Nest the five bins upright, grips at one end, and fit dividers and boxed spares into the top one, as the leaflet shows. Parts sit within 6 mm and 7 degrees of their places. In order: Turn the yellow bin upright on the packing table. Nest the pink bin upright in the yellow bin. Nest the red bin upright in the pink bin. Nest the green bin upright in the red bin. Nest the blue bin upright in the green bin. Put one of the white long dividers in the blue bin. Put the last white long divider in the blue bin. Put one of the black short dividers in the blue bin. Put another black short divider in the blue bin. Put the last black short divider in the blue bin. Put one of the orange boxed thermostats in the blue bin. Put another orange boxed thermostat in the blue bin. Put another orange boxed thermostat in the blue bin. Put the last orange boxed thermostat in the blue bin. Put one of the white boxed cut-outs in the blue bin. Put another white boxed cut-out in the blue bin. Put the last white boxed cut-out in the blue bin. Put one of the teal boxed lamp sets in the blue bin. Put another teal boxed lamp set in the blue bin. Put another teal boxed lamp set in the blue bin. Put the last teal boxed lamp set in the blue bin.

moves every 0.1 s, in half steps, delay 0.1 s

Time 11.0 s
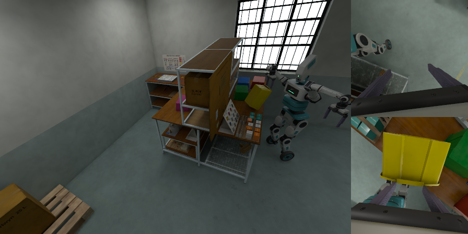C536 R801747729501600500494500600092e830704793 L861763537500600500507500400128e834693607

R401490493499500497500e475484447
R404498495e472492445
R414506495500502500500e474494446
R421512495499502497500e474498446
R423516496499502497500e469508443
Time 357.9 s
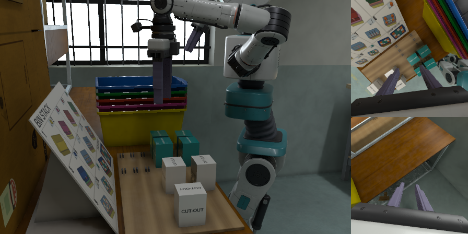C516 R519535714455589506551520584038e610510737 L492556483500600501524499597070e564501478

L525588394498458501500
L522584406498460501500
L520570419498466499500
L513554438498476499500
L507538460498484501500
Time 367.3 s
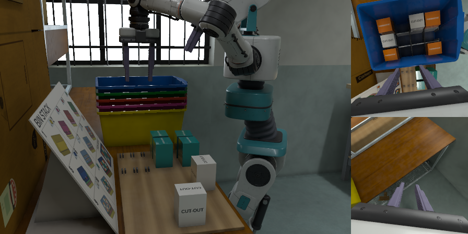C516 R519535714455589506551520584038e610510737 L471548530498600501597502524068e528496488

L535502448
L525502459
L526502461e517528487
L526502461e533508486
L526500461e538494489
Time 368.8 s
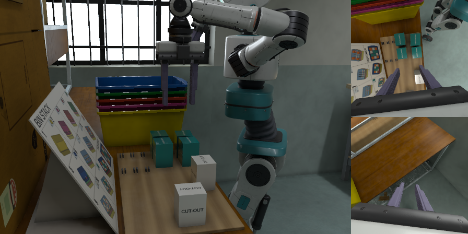C516 R519535714455589506551520584038e610510737 L504558479500600501598500522068e576503478

L556586414e551540502
L549580425499502498500
L540566438
L529548456
L519530471
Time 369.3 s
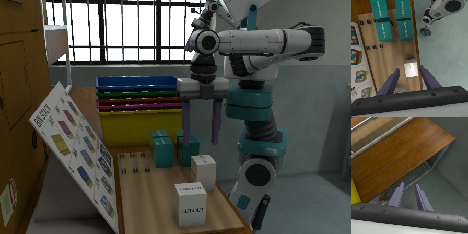C516 R519535714455589506551520584038e610510737 L518580459500600501598499521068e589511479

L508514485
L501504496498500501500
hold
hold
L498514501500502500500
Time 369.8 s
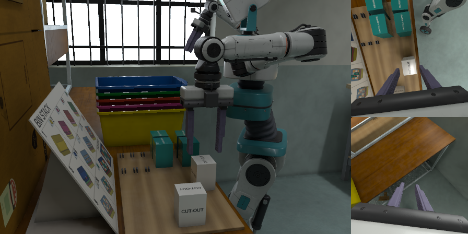C516 R519535714455589506551520584038e610510737 L519582456500600500598500521068e590512479

L498528501
L498534501498502501500
L498530499
L500516500
L500504500500500500494
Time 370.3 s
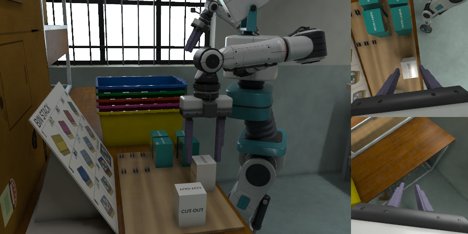C516 R519535714455589506551520584038e610510737 L519589456500600500598500519068e590514479

hold
hold
hold
L500500500500500500494
hold
L500500500500500500494
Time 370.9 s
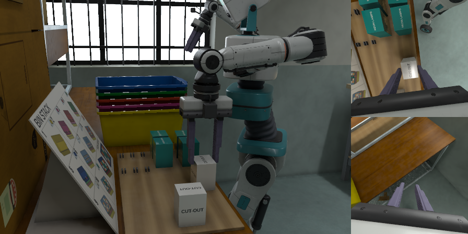C516 R519535714455589506551520584038e610510737 L519590456500600500598500519057e590514479

hold
L500500500500500500494
hold
L500496500500500500494
L500480500
L500456500e501494502
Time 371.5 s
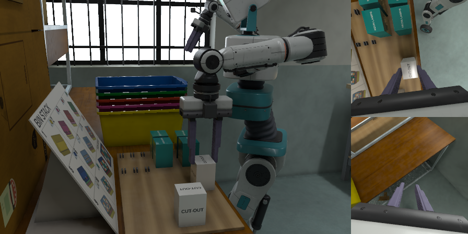C516 R519535714455589506551520584038e610510737 L519589456500600500598500519051e590514479

L501426502e501488504
L498406507500502500500e495480504
L488406531501514498500
L474418560503528497500
L458432592503542497500
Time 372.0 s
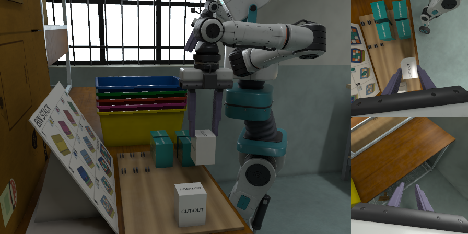C516 R519535714455589506551520584038e610510737 L518569459500600500599500515051e589509480

L450442613503552497500
L449444622504554499500e442472494
L449444622506554498500e438446508
L449446622507556496500e429436515
L447446624508556498500e419446516
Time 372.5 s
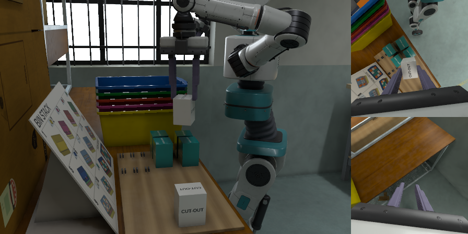C516 R519535714455589506551520584038e609510737 L505551488503600501595497468051e576500479

L447446624506556498500e408462515
L447446622506556498500e403462525
L447448622508554498500e406452543
L447452624508552498500e416442561
L444466627506546500500e417444573
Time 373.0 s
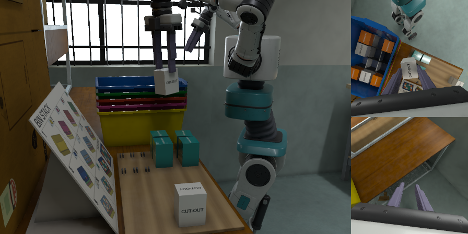C516 R519535714455589506551520584038e609510737 L491536522508600502565496424051e550486487

L441482630506540500500e417454577
L441494630506536500500e416468581
L447502624504532501500e416488575
L480522600504522501500e437510540
L517540572504514501500e469514507
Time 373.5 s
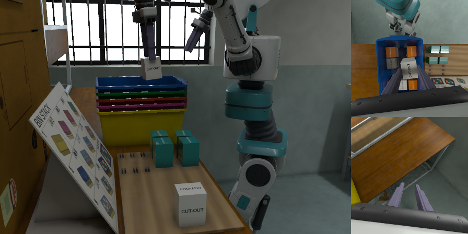C516 R519535714455589506551520584038e609510737 L476532557511599501531497405051e527475509

L546552541
L561556522502502501500
L553546511
L535530506
L518516503
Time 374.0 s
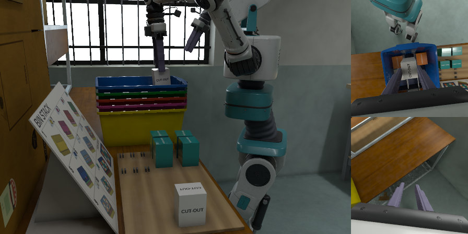C516 R519535714455589506551520584038e610510737 L487544569510600502524499403051e525477507

hold
hold
hold
L498506499
L497514497499498498500
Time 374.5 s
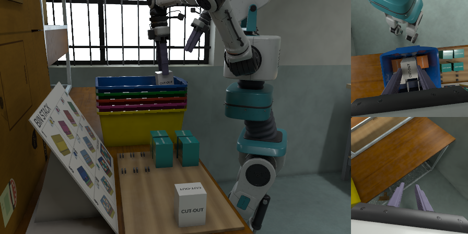C516 R519535714455589506551520584038e610510737 L489547569510599502524500403051e525478506

L499526498
L502534501
L504530501
L502522499
L498516499
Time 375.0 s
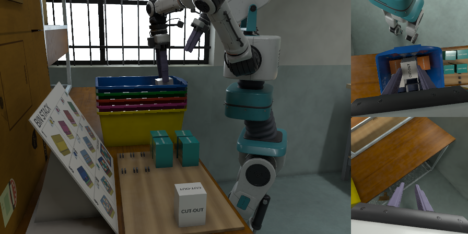C516 R519535714455589506551520584038e610510737 L490554569511599502525499403051e524480505

L496512499
L496510499
L498512499501500502500
L502520501500500508500
L509526503498500513500
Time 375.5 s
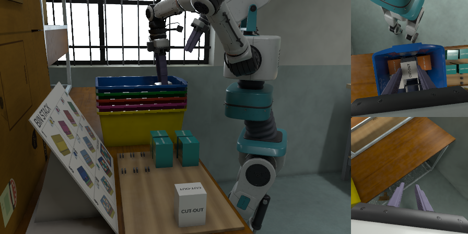C516 R519535714455589506551520584038e610510737 L489558569510600502525500403051e523481505

L511526503497500511500
L509526502498500509500
L506526498
L505522496499500502500
L504512499
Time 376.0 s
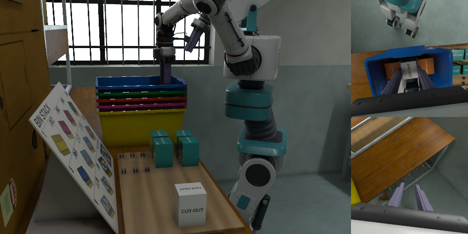C516 R519535714455589506551520584038e610510737 L491566569501600500525500403051e524480504

hold
L500500500
hold
L500500500500500500510
L500500500500500500505
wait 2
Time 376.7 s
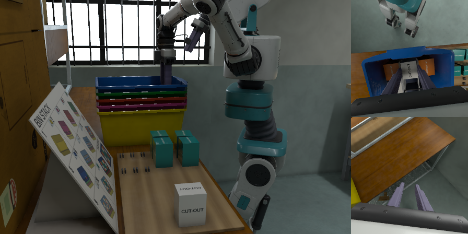C516 R519535714455589506551520584038e610510737 L492567569501600500525500403051e524481504

hold
hold
L500496500
L498480499
L491458498
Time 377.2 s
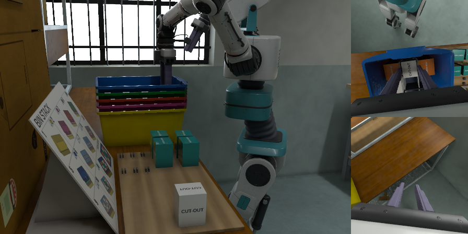C516 R519535714455589506551520584038e610510737 L492566569501600500525500403056e524480504

L471436494
L453428483500494500514
L462444451500466500500
L482464418500438500500
L502482395500418500500
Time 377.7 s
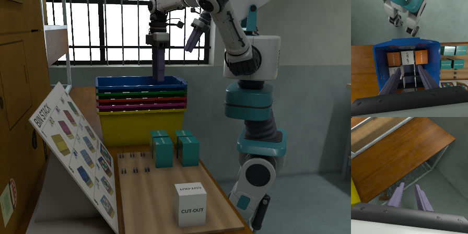C516 R518535714455589506551520584038e610510737 L484551563501600500536500407070e528480502

L516496385498408501500
L521502383498404499500e573534443
L523502382498402499500e574530455
L523502380496402499500e576522467
L521502381496404499500e578508481
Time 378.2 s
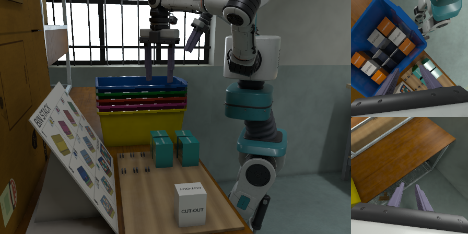C516 R519535714455589506551520584038e610510737 L487549532500600502595500467070e546489486

L521500381498404499500e576494496
L523500380498402499500e571484508
L523502380496402499500
L520502379496402499500
L520500379498402499500e532494509
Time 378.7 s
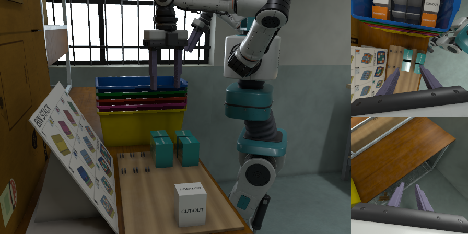C516 R519535714455589506551520584038e610510737 L493549500500600501583499556070e566489484

L520500379498402499500e521504500
L521504381498402499500
L521510383496404499500
L521522387496404499500
L518536392496402499500
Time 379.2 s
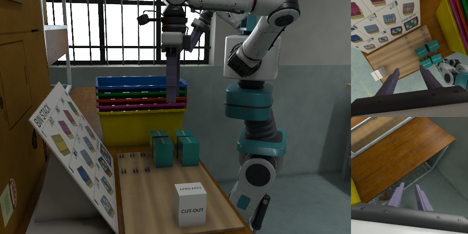C516 R519535714455589506551520584038e610510737 L499550467500600502503498600070e571488485

L517554395498402499500
L518566399498402499500
L516570401496404499500
L517570403496404499500
L517566409498408499500
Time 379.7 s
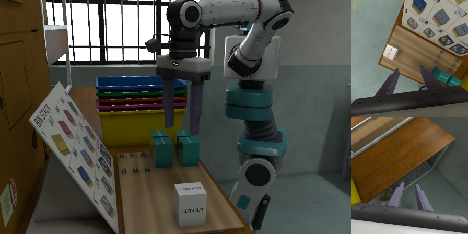C516 R519535714455589506551520584038e610510737 L503565439500600502422499562070e564491482

L515562416498416499500
L512552428496430499500
L510540443496444499500
L507528460496460499500
L503518474498476499500
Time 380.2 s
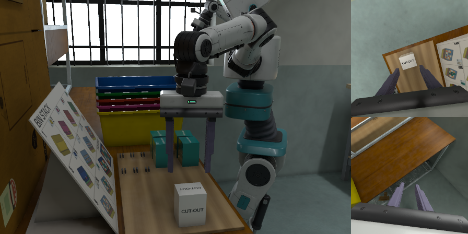C516 R519535714455589506551520584038e610510737 L507580418500600501400500493070e552503477

L502508485498488501500
hold
hold
L500500500
L500504500
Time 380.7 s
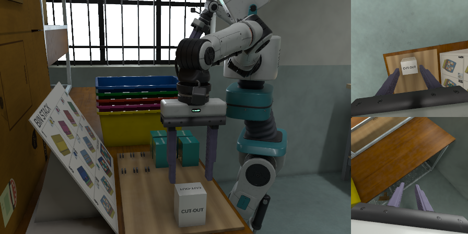C516 R519535714455589506551520584038e610510737 L508582415500600500402500481070e550506476

L502516499499500498500
L502528501
L501534502
L500530500
L500516500
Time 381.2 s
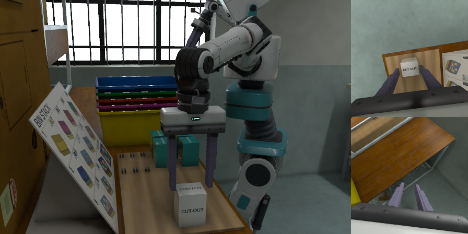C516 R519535714455589506551520584038e610510737 L508588415501600500402501482070e550508476

L500504500500502500494
L500500500
hold
hold
L500500500500500500494
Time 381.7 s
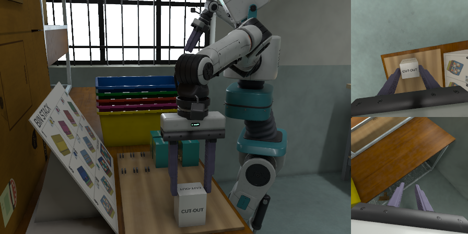C516 R519535714455589506551520584038e610510737 L508590415501600500402501482064e550508476

hold
L500500500500500500494
hold
L500496500500500500494
L500478500
L500454500
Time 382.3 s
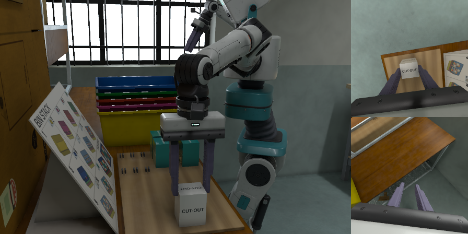C516 R519535714455589506551520584038e610510737 L508590415501600500402501482059e550508476

L500426500
L499406504500502500500
L492412529500520500500
L484428557498542501500e538442522
L474444587498564499500e552438528
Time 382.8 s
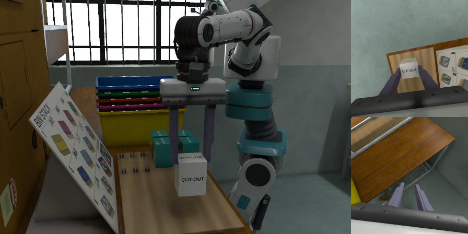C516 R519535714455589506551520584038e610510737 L507570418501600499401501489059e551500479

L468456610498580499500e555444530
L465462619498586501500
L464462624500588500500
L464462624499590498500
L464462624499590498500e525504499
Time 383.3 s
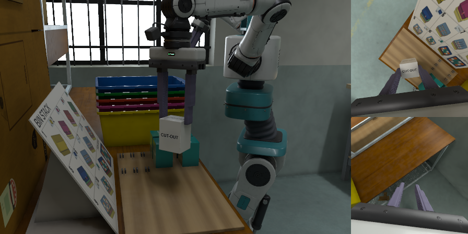C516 R519535714455589506551520584038e609510737 L499557447500600495420503559059e565485487

L462462624498590499500e516516489
L461462622498590501500e498508494
L462462624499590498500
L462462626499590498500
L462462626499590498500
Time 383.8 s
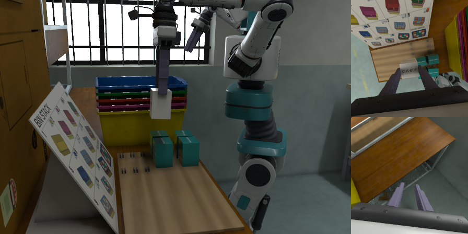C516 R519535714455589506551520584038e609510737 L489546481496600492494508599059e566485487

L462462626499590498500
L461462627499590498500
L461464627499588498500
L461468628500582500500e436472536
L460474631502574499500
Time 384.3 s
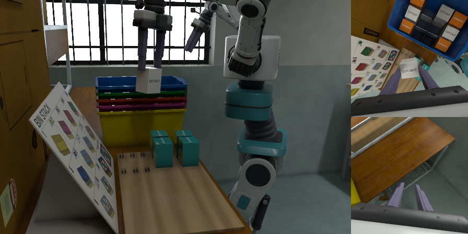C516 R519535714455589506551520584038e609510737 L478535516492599493572511569059e551482490

L461490627502560499500
L459510614502542499500e429488542
L461542572502524501500e439510520
L465568529504510501500
L473564506
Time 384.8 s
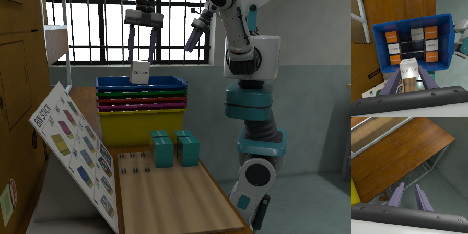C516 R519535714455589506551520584038e610510737 L468536546491599495596510526059e533476502

L480546497
L491522498
hold
hold
L499500498
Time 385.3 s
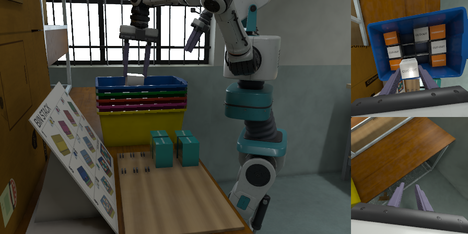C516 R519535714455589506551520584038e610510737 L464547547490599497596510525059e529479501

hold
hold
L498500499
hold
hold
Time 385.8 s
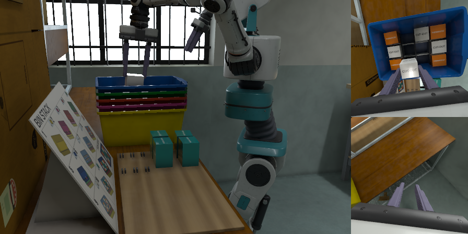C516 R519535714455589506551520584038e610510737 L463547546490599497596510525059e529479501

hold
L502502501500502500500
L502508501
L500522500
L498534499
L498530499
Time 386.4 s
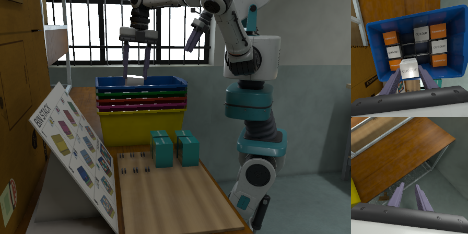C516 R519535714455589506551520584038e610510737 L464550546490599497597510524059e529480501

L498522501
L502516499
L504514501
L504512501
L504512501
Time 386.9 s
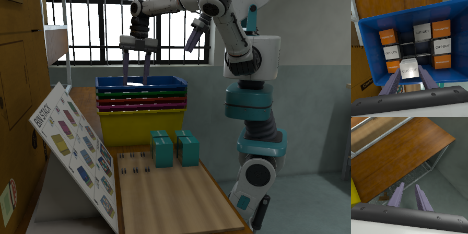C516 R519535714455589506551520584038e610510737 L464556546490599497597510524059e528482500

L498518501502502493500
L489526499503502489500
L488530502503500489500
L492530502502500491500
L496526501501500496500
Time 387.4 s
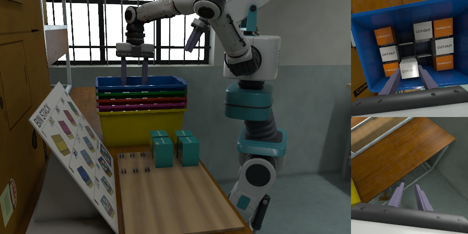C516 R518535714455589506551520584038e610510737 L462562546497600499597503524059e523484501

L498520501501500498500
L500512500
hold
hold
hold
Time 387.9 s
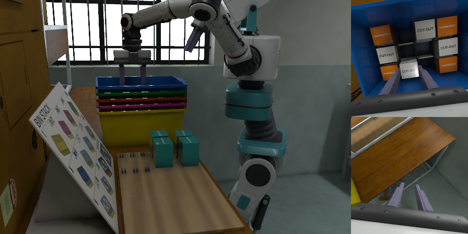C516 R519535714455589506551520584038e610510737 L462567547500600500597500524059e521485502

hold
hold
L501498502
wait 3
L500500500500500500510
L500500500500500500505
hold
hold
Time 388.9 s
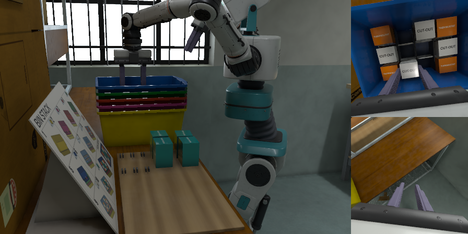C516 R519535714455589506551520584038e610510737 L462566547500600500597500524065e521485502

L500490500
L500470500
L508446500500498500500
L521422500
L535426479500480500500
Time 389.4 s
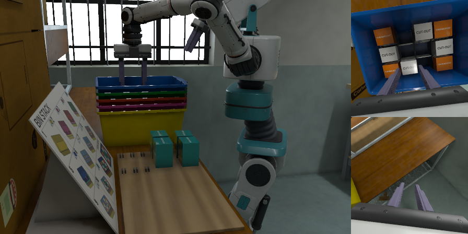C516 R519535714455589506551520584038e610510737 L463560547500600500597500524064e523483502

L549454440500452500500
L559484409499430498500
L564502393499416498500
L558532401499408498500
L546572424499406498500
